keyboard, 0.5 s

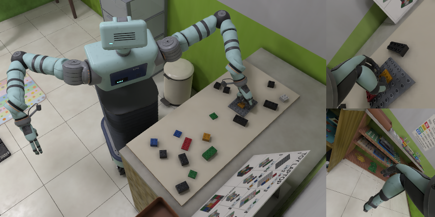R -576 1068 603, 0 100 0, 41 0 -91, 81, tips 13 -10 103, 18 89 104, 3 90 105. L 397 1040 812, 0 100 1, -71 0 70, 9, tips 15 -27 91, 14 -60 92, 5 -36 62. Base. Camera 1892, 0 80 60, 100 0 0

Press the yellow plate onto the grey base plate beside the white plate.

L> d1 f8 w1 x6 thumb 0 -1 0 index 1 9 1 middle 0 0 1
